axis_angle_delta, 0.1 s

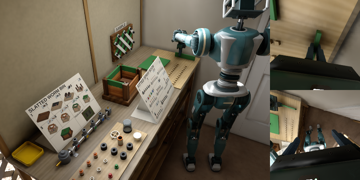R 404 -103 1332, 0 0 -100, 0 -100 0, 110. L 615 210 900, 0 0 -100, 87 -49 0, 11. Base. Camera -1241 632 1835, 80 1 -59, 1 -100 -1

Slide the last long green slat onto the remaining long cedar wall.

right position: 0.0 0.0 0.0
left position: -0.6 1.4 2.0; rotation: 0.01 0.00 -1.00 1.7; gripper: 0.0
base: 0.0 0.0 0.0
